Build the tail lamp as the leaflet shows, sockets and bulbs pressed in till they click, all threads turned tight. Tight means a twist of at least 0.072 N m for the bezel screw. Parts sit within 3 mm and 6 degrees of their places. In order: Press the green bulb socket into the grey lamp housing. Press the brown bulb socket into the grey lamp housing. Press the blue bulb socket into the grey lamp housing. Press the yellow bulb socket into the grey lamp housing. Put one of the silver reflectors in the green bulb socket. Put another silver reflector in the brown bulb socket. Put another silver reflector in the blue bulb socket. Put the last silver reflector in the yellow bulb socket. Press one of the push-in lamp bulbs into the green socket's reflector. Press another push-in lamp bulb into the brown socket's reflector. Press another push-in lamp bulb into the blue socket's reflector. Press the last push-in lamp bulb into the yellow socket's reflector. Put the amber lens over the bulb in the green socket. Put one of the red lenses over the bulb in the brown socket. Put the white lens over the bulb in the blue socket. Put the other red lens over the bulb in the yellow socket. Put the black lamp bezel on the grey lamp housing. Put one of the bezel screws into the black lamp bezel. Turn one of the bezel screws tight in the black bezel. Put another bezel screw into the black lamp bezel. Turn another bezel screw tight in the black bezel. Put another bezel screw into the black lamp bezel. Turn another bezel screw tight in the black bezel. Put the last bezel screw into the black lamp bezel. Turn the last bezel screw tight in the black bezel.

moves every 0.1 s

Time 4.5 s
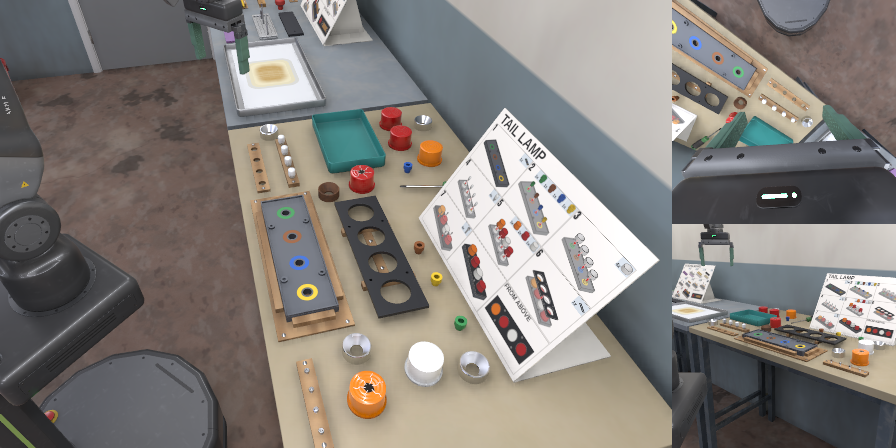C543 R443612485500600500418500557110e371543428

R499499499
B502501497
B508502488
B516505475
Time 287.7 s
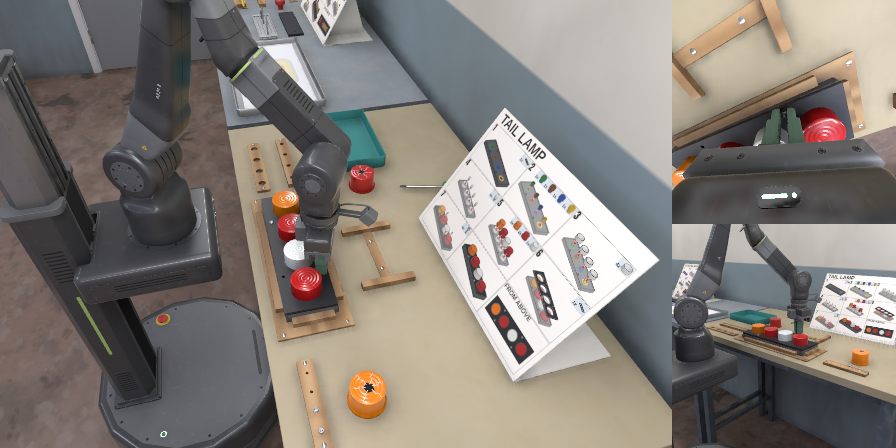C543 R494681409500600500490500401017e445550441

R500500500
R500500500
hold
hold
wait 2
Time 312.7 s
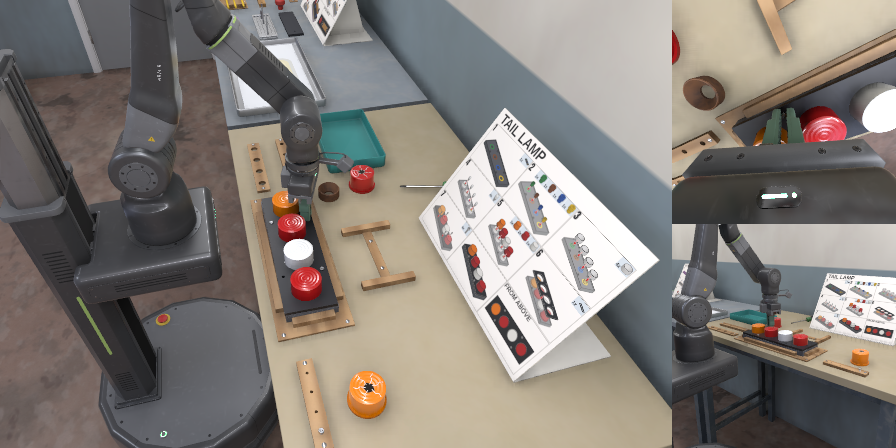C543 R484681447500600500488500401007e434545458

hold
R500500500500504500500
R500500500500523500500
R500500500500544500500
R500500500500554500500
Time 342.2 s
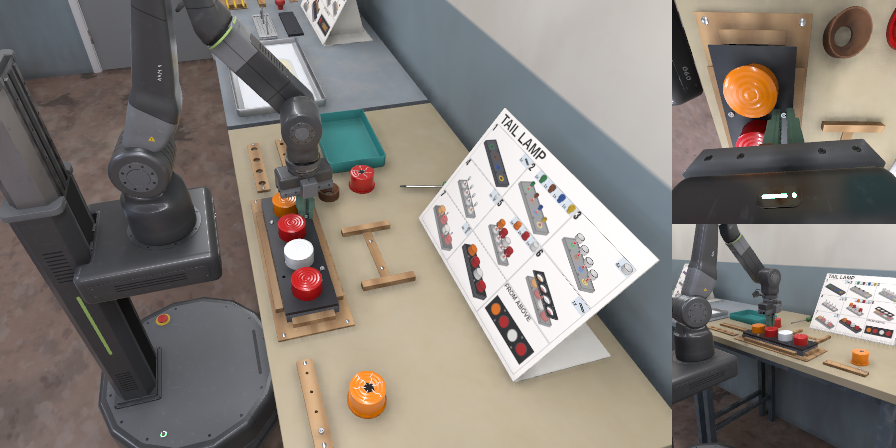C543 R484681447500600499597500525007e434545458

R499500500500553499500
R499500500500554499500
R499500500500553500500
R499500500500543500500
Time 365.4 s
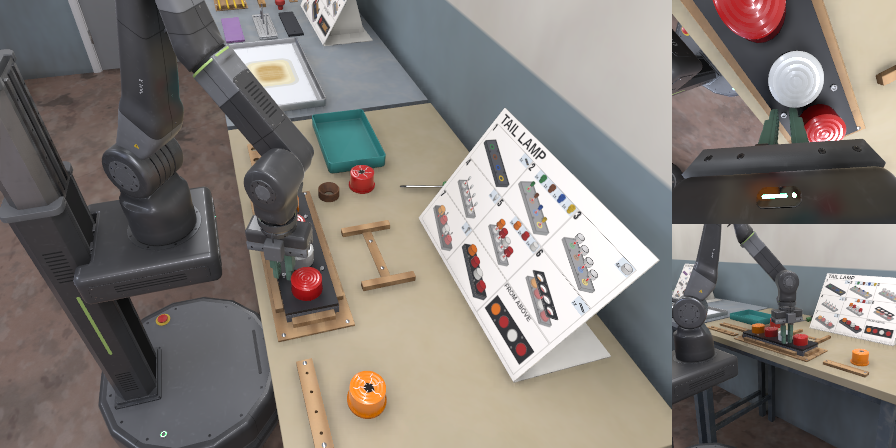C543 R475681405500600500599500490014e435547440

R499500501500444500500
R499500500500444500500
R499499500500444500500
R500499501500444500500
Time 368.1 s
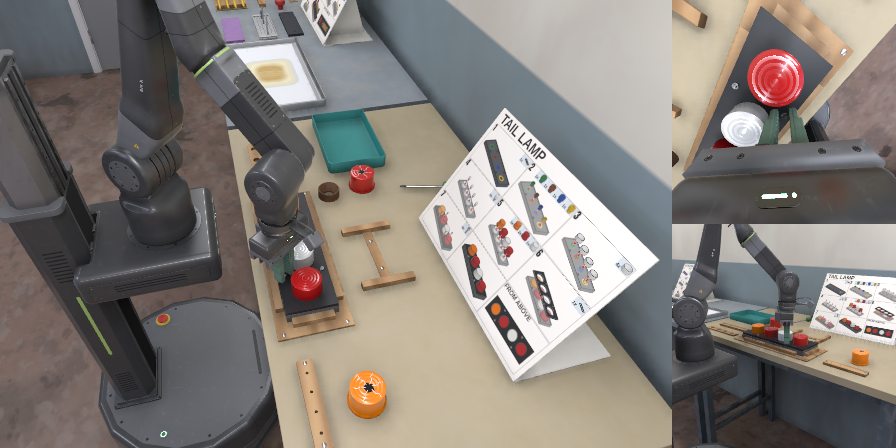C543 R475681405500600501440500420014e435547440

hold
hold
R500500500499500500485
hold
hold
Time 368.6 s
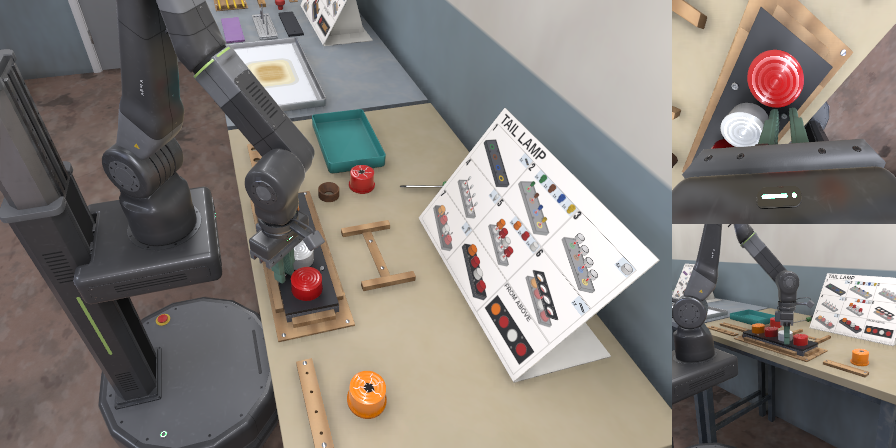C543 R476681404500600500440500420008e436547440

hold
hold
hold
R499499501500513499500
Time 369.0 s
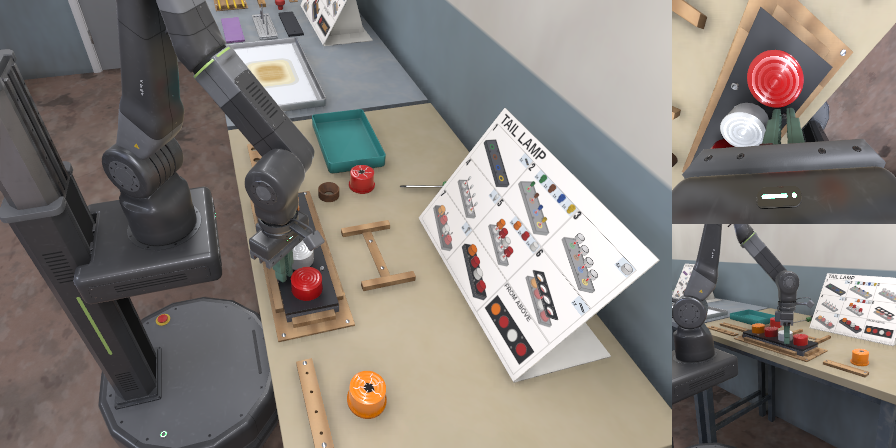C543 R476681404500600500438500421007e436547440

R499499501500535499500
R500500501501550500500
R500500501501555500500
R500500501500556500500
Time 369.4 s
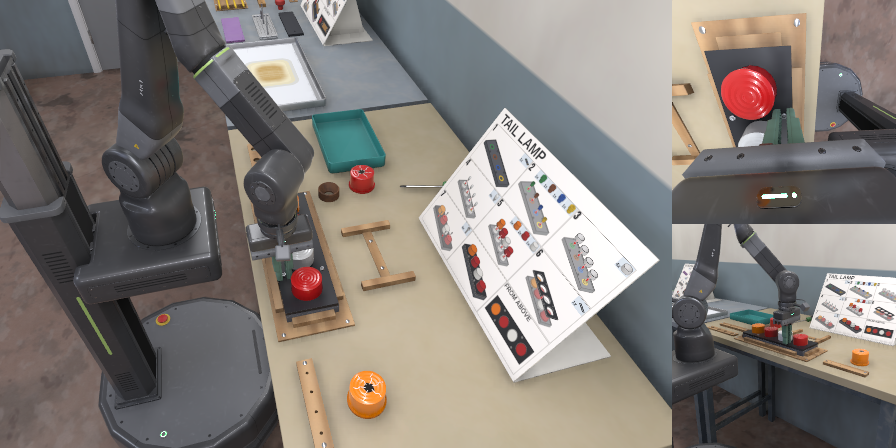C543 R475681404500600500401500483007e436547440

R500500501500556500500
R500500501500556500500
R500500501500556500500
R500500501500556500500
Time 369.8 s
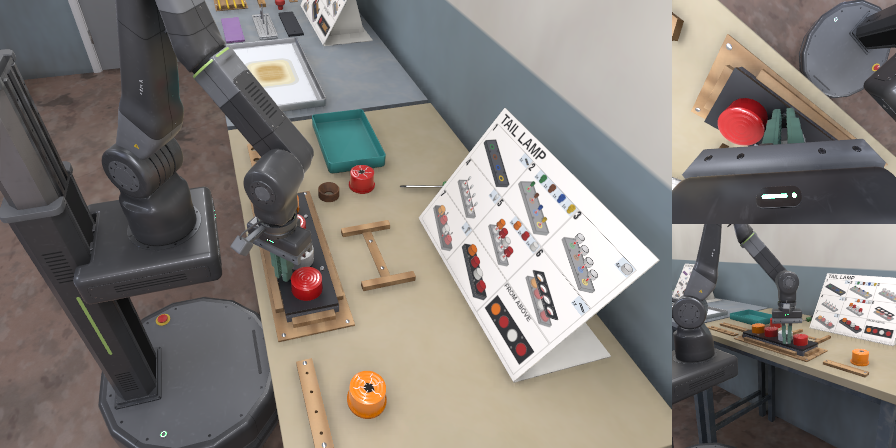C543 R475681404500600500421500562007e436547440

R501500501500556500500
R501500501500556500500
R501500501500556500500
R501500500500556499500
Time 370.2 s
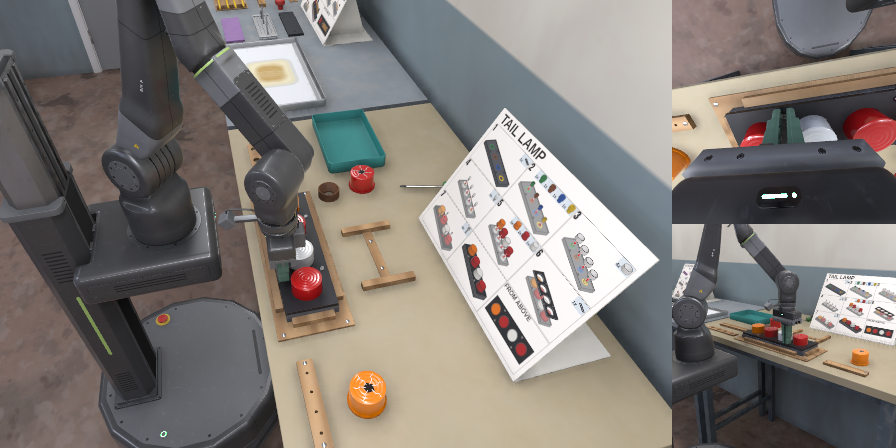C543 R475681405500600500493500600007e436547440

R501500500500556499500
R501500500500556500500
R501500500500556500500
R501500500500556499500
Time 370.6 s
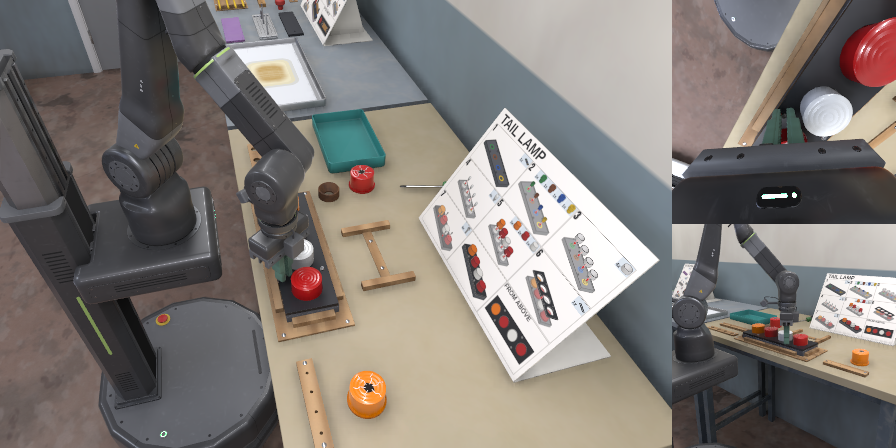C543 R475681405500600500569500572007e436547440

R501500499500556499500
R500500499500556500500
R500500500500556500500
R500500500500556500500
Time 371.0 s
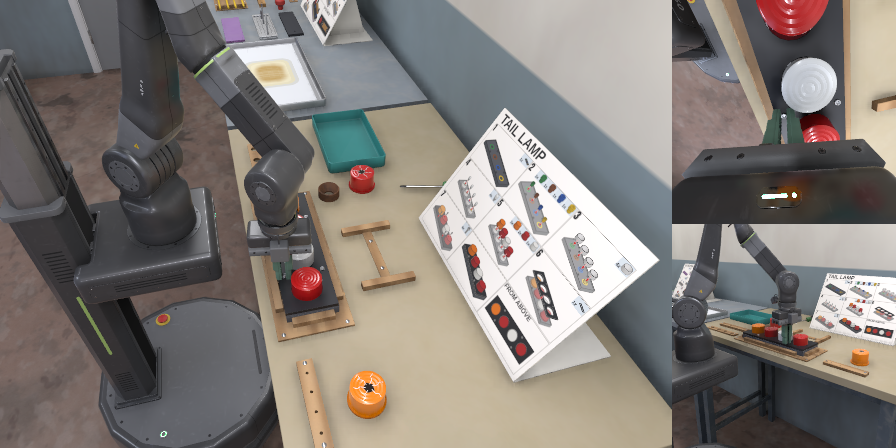C543 R475681405500600500600500497007e436547440

R500500500500556500500
R500500500500556500500
R499500500500556500500
R499500500500556500500
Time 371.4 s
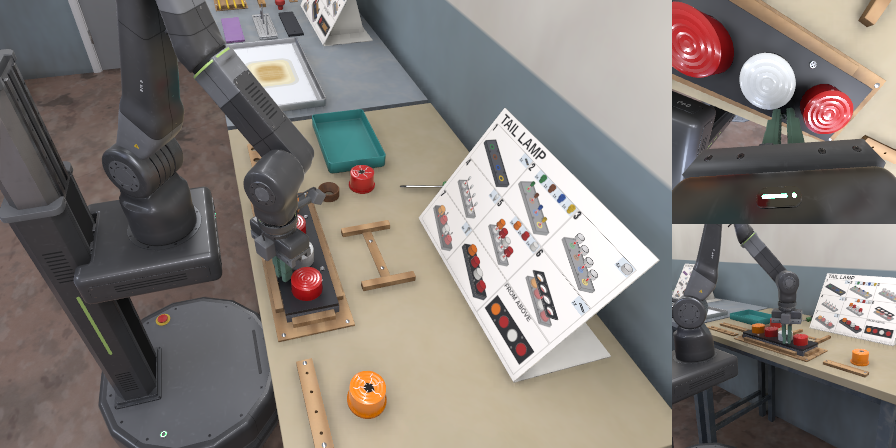C543 R476681405500600501564500424007e436547440

R499500500500556500500
R499500500500556501500
R499500500500556501500
R499500500500544500500
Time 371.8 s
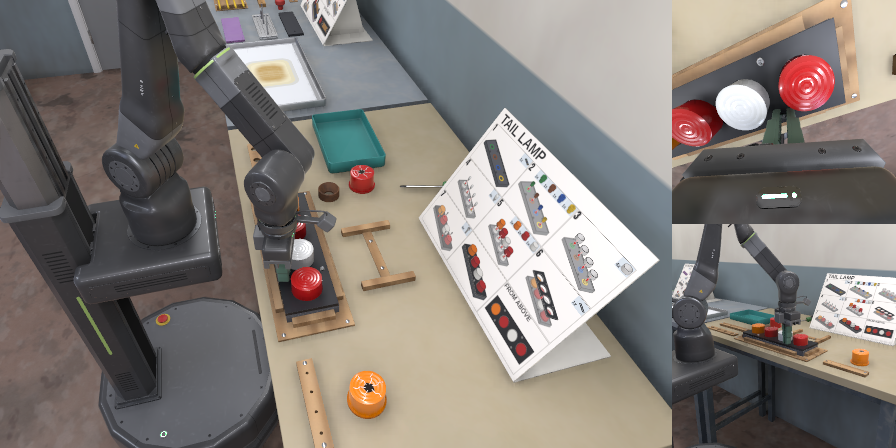C543 R476681404500600500488501401007e436547440

R499500500500522500500
hold
hold
R499500500499500500510
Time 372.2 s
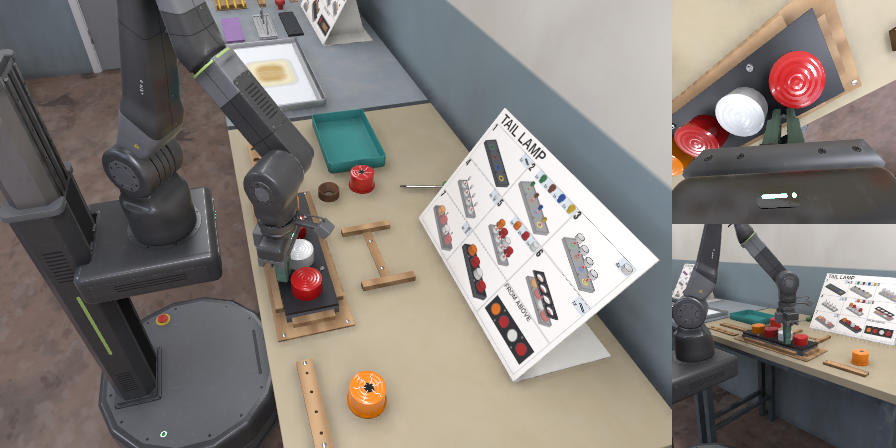C543 R476681404501600501477501403007e436547440

R499500500499500500507
hold
hold
hold
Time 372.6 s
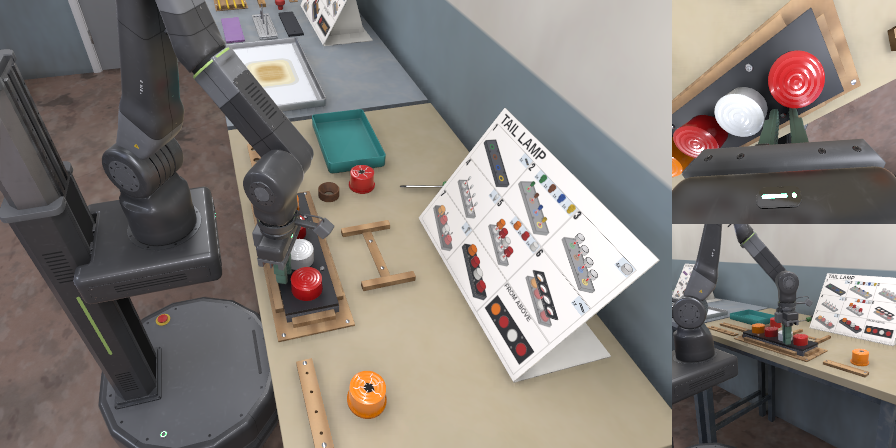C543 R475681404501600500477500403014e436547440

hold
R499500501500496500500
R500500501500476500500
R500500501500456500500
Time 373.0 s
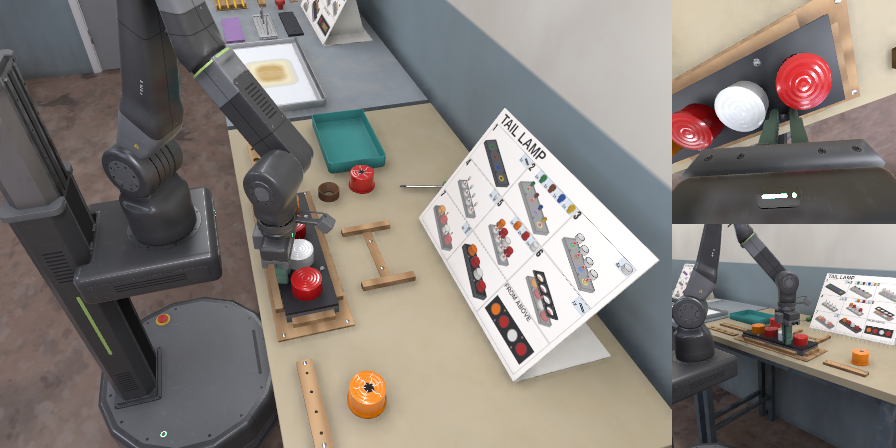C543 R475681404500600500501500400014e436547440

R500500501500446500500
R500500501500444500500
R500500500500444500500
R499500500500444500500
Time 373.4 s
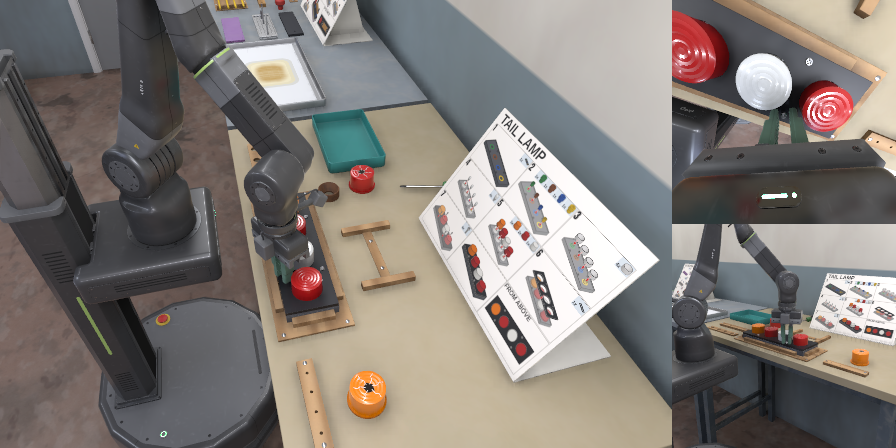C543 R475681404500600500574500433014e436547440

R499500501500444500500
R500500501500444500500
R500500501500444500500
R500500501500444500500
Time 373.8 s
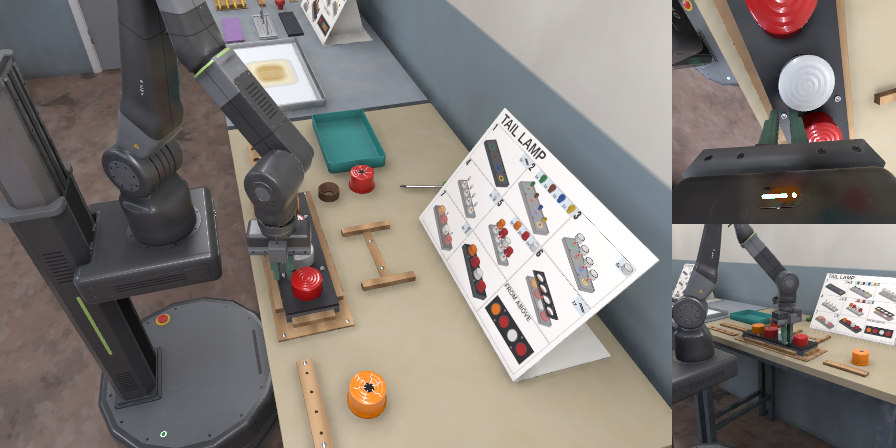C543 R475681404500600500599500510014e436547440

R500500501500444500500
R500500500500444500500
R499500500500444500500
R499500500500444500500
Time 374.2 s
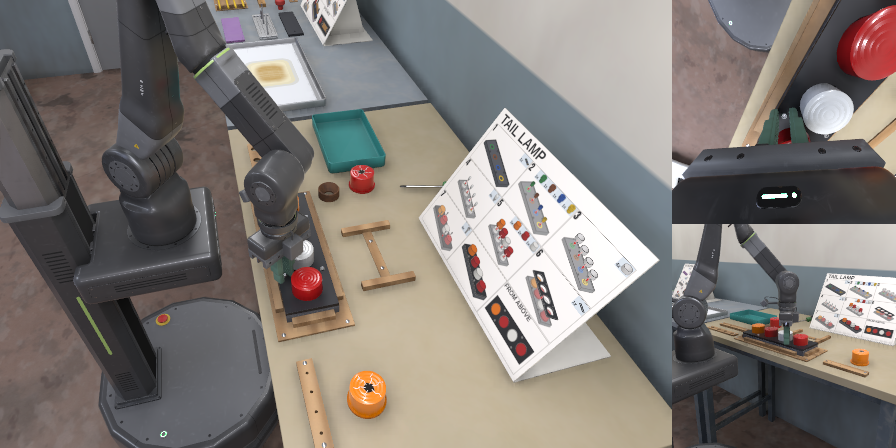C543 R475681404500600500559500581014e436547440

R500500501500444500500
R500500501500444500500
R500500501500443499500
R500500500500443499500
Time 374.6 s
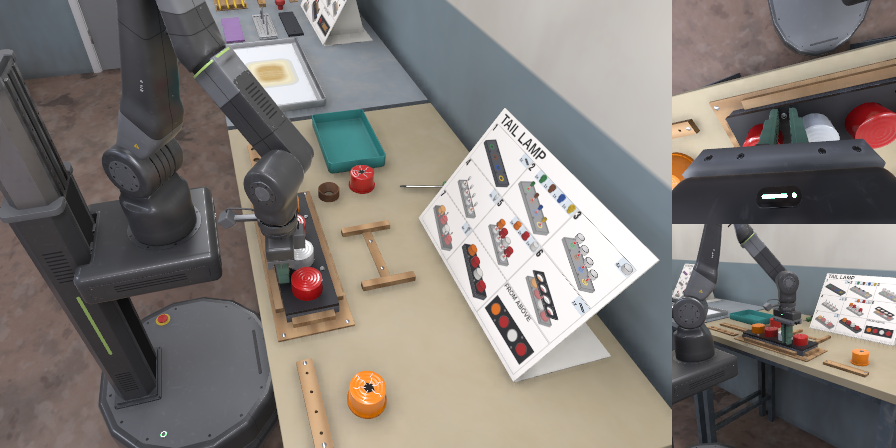C543 R475681404501600500479500598014e436547440

R499500500500444500500
R499500501500444500500
R500500501500444500500
R500500501499444500500
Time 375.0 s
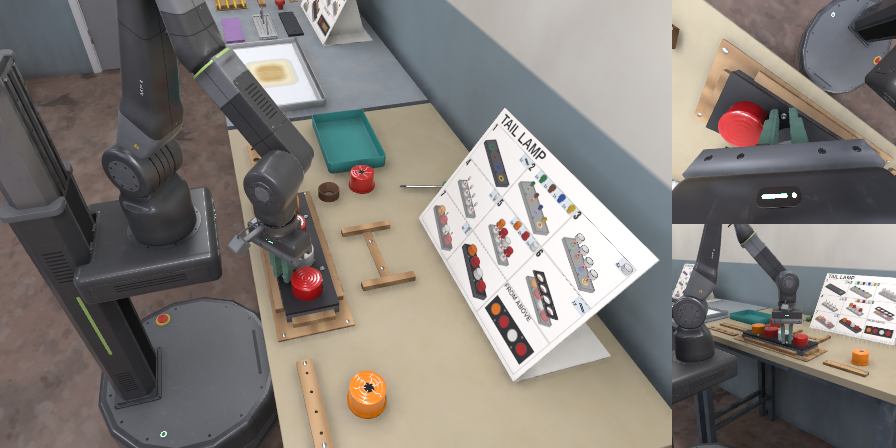C543 R475681404500600500413500550014e436547440

R500500500499444500500
R499500501500444500500
R499500501500444500500
R499500501500444500500
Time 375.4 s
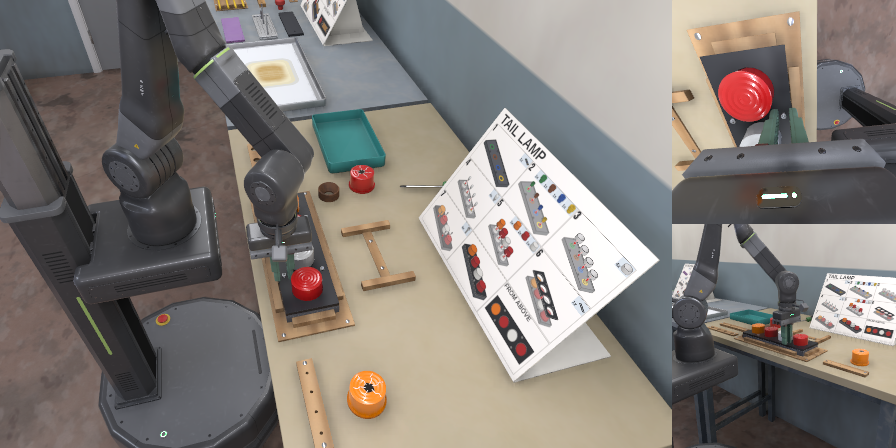C543 R475681404500600500402500479014e436547440

R500500501500444500500
R500500500500448500500
R499500500500467500500
R499500500500488500500
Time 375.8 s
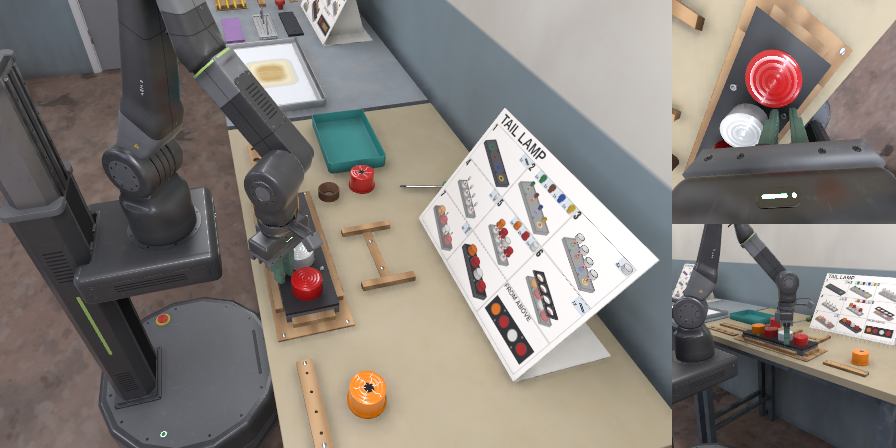C543 R475681404500600500440500420014e436547440

hold
R500500501
R500500501500500500485
hold
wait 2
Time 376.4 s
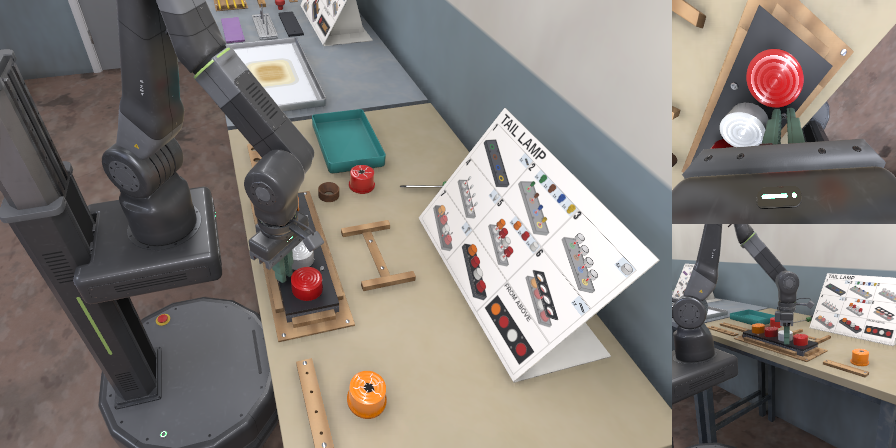C543 R475681404500600500440500420008e436547440

hold
hold
R499500500500504500500
R500500500500523500500
R500500500500544500500
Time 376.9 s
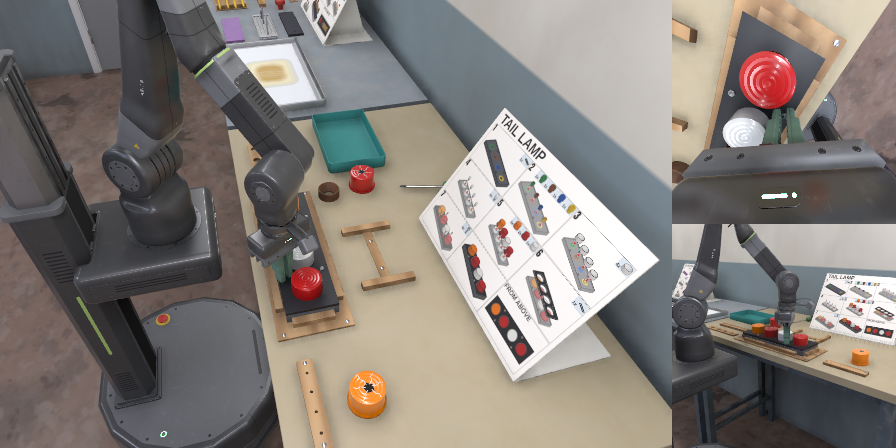C543 R475681404500600500423500436007e436547440

R500500501500554500500
R500500501500556500500
R500500501500556500500
R500500501500556500500
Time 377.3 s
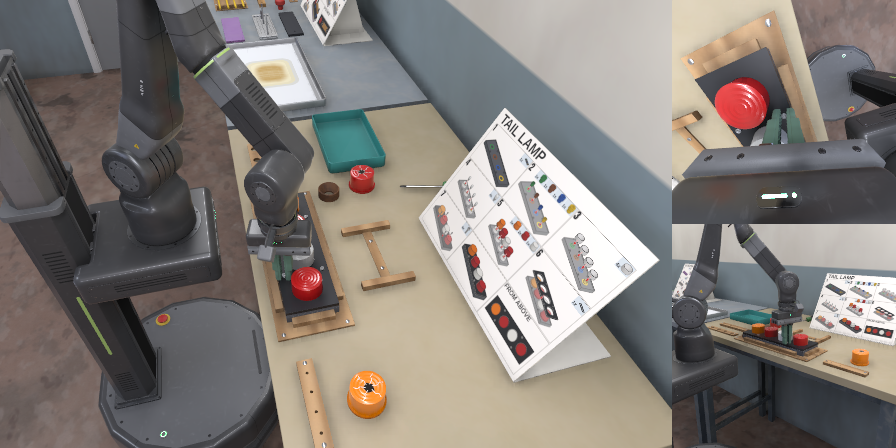C543 R475681404500600500401500514007e436547440

R500500500500557500500
R500500500500557500500
R500500500500556500500
R500500500500556500500
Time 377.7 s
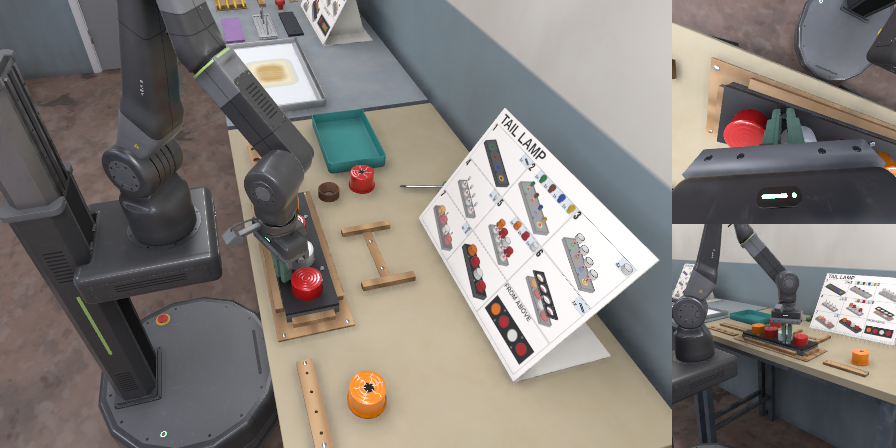C543 R475681404500600500444500583007e436547440

R500500500500556500500
R500500500500556500500
R500500500500556500500
R500500500500556500500
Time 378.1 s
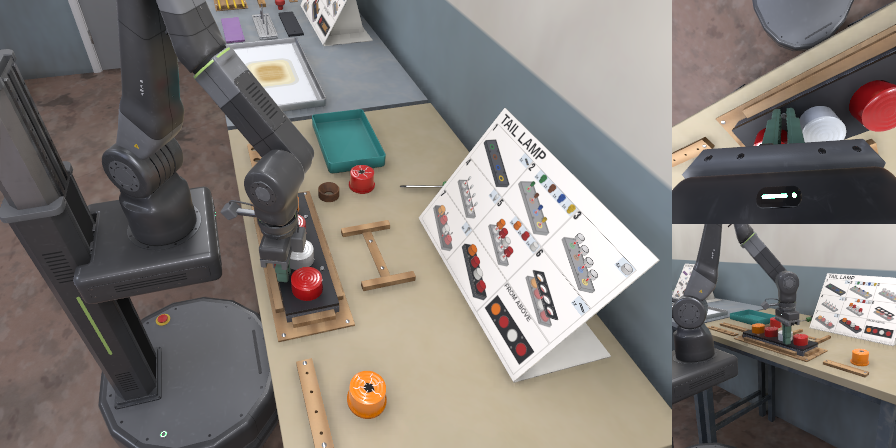C543 R475681404500600500524500597007e436547440

R500500500500556500500
R500500500500556500500
R500500500500556500500
R500500500500557500500
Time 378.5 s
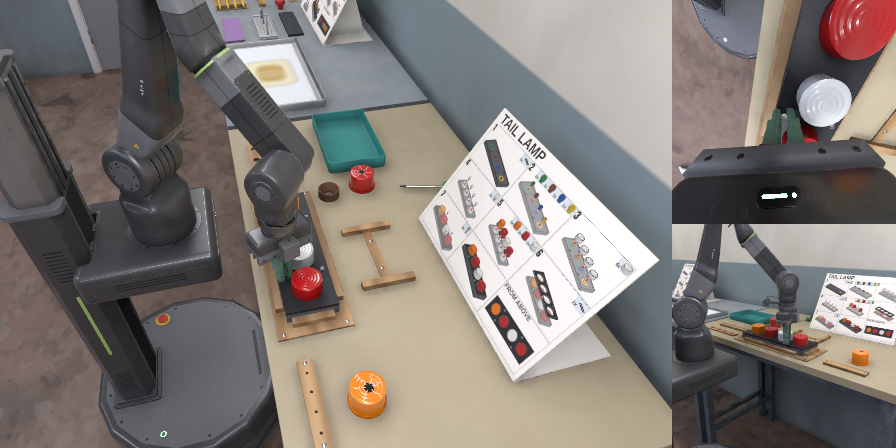C543 R475681404500600500588500547007e436547440

R500500500500557500500
R500500500500556500500
R500500500500556500500
R500500500500556500500
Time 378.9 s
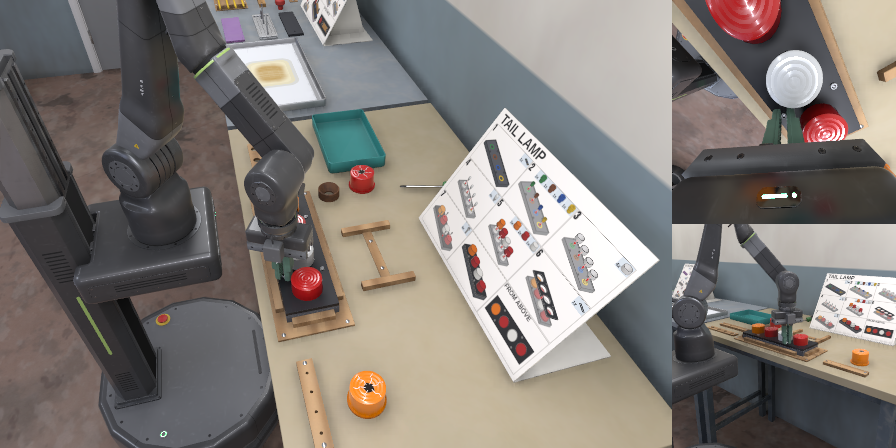C543 R475681404500600500594500466007e436547440

R500500501500556500500
R500500501500556500500
R500500501500556500500
R500500501500556500500
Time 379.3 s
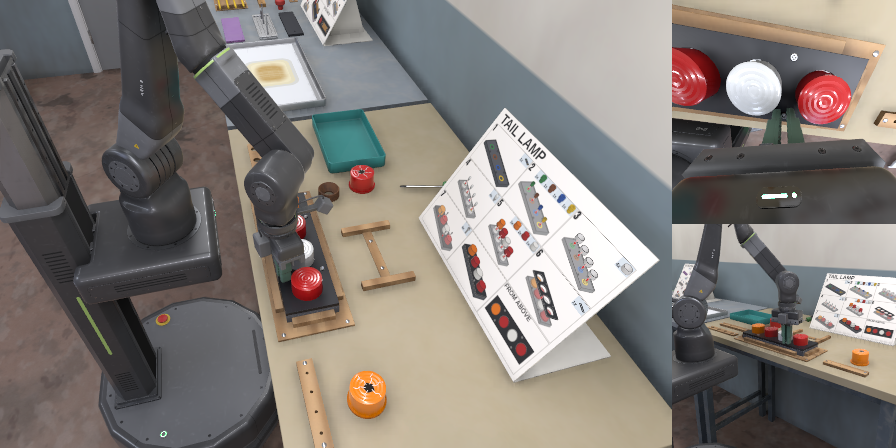C543 R475681404500600500538500407007e436547440

R500500501500556500500
R500500501500553500500
R500500501500533500500
R500500501500512500500
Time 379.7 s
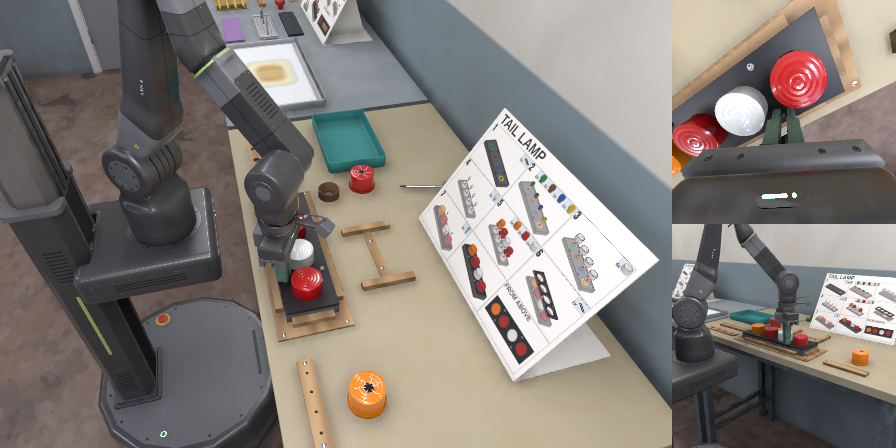C543 R476681404500600500478500402007e436547440

hold
hold
R500500501500500500510
R500500501500500500507
hold
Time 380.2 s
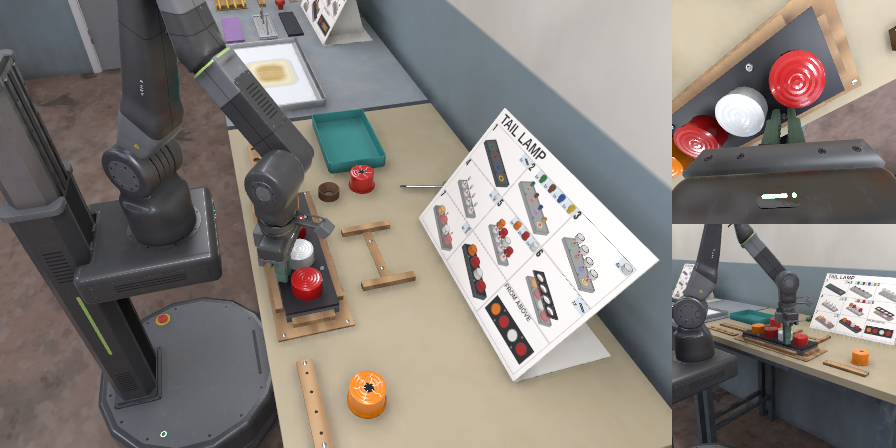C543 R476681404500600500477500403017e436547440

hold
R500500501500496500500
R499499501500476500500
R499499501500456500500
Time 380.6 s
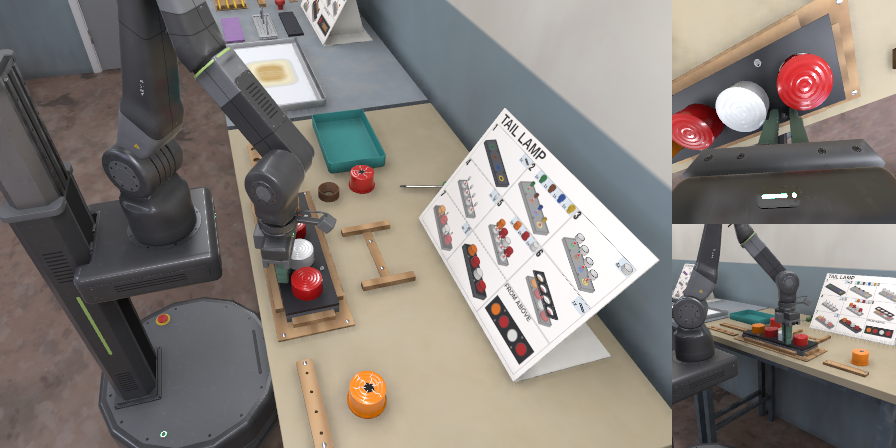C543 R476681405500600500501500400014e436547440

R499499500500446500500
R500499500500444499500
R500499501500444499500
R499500501500444500500
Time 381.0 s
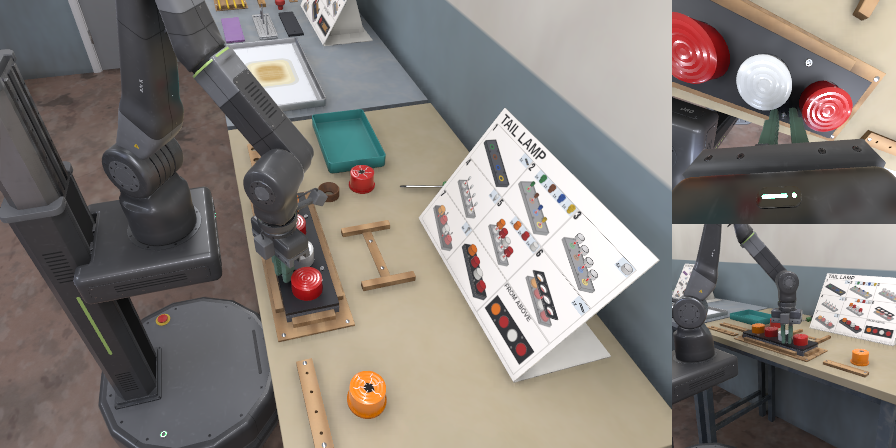C543 R476681405501600500575500433014e435547440

R499500501500444500500
R500500500500444500500
R500499500500444500500
R499500500499444500500
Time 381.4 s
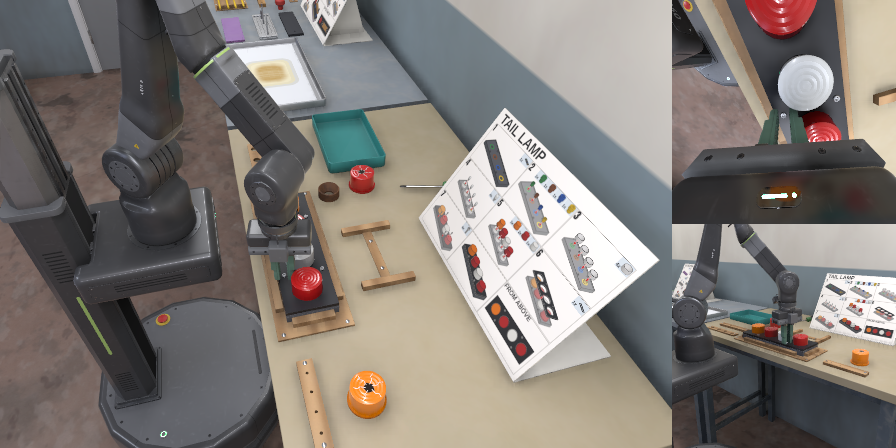C543 R476681404500600500599500511014e436547440

R499500501499444500500
R499499501500444500500
R500499501500444500500
R500500501500444500500
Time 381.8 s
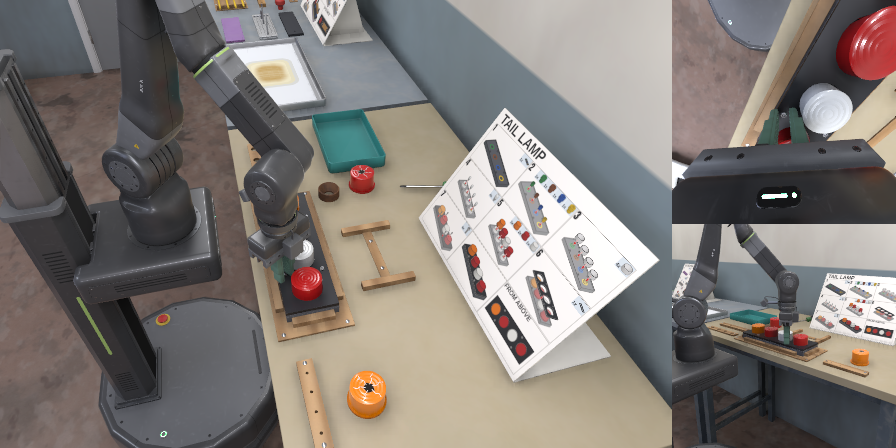C543 R476681405500600500559500581014e435547440

R499500501500444500500
R499499500500444500500
R500499500500444500500
R500500501500444500500
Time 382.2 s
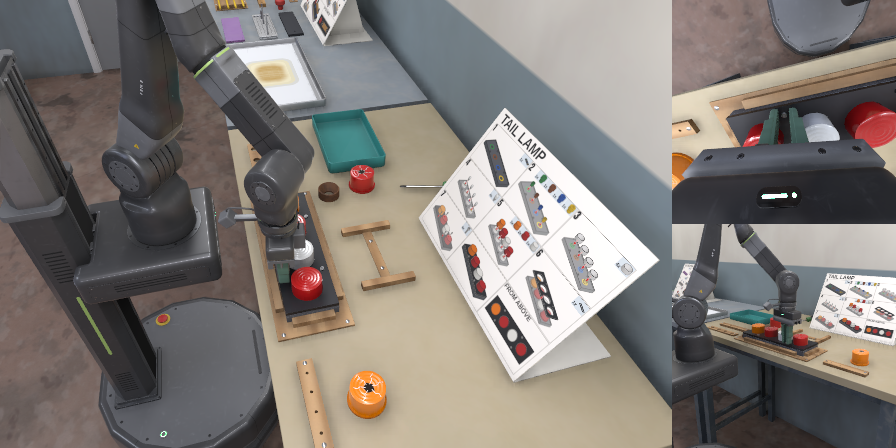C543 R476681404500600501479500598014e436547440

R500500501500444500500
R499499500499444499500
R499499500499444499500
R499500501500444500500
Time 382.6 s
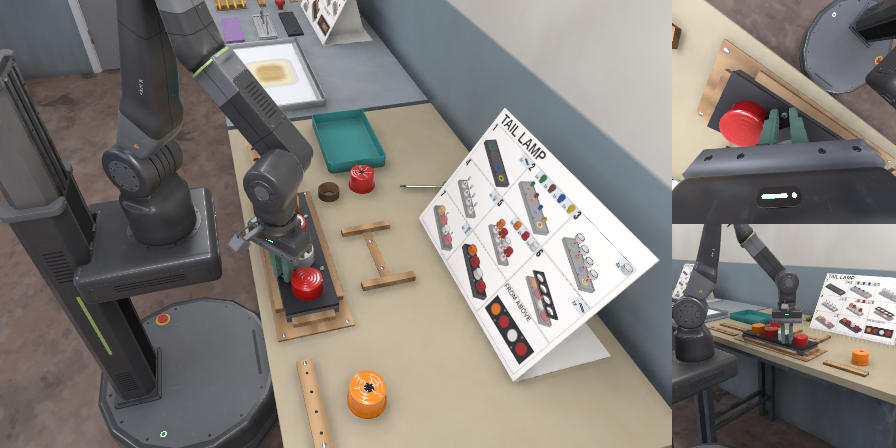C543 R475681404501600500413500550014e435547440

R500500501500444500500
R500500501500444500500
R499499501500444500500
R499500500500444500500
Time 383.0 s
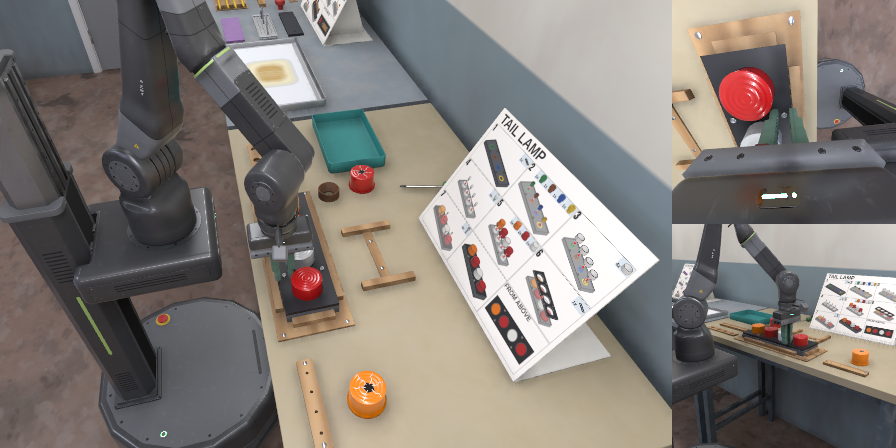C543 R475681405500600500405500469014e436547440

R500500500500444499500
R500500501500448499500
R500500501499467500500
R499500500499488500500
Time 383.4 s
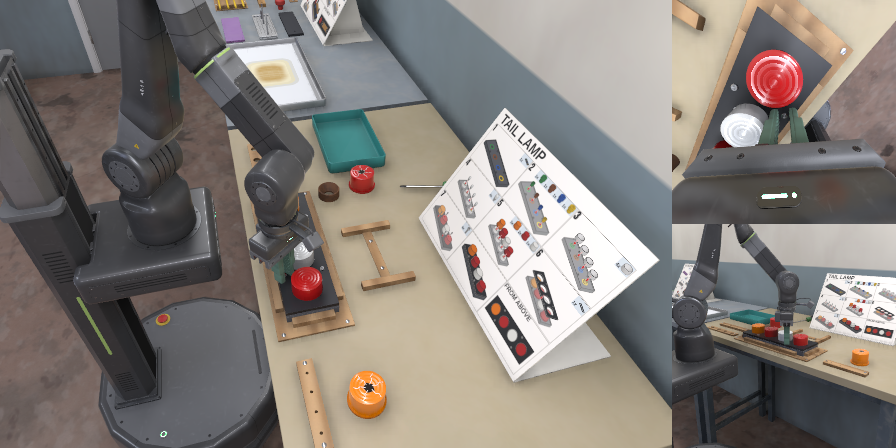C543 R476681405500600500440500420014e436547440

R499499501500498500500
hold
hold
R500500500500500500485
hold
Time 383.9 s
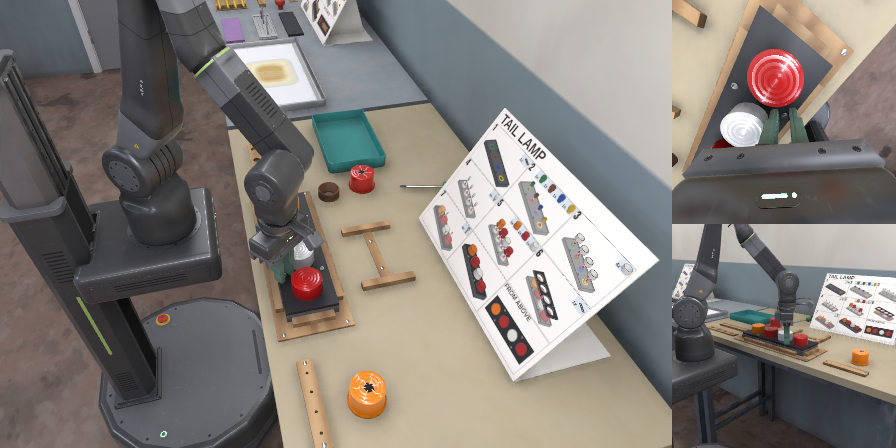C543 R476681405500600500440500420014e436547440

hold
hold
hold
hold
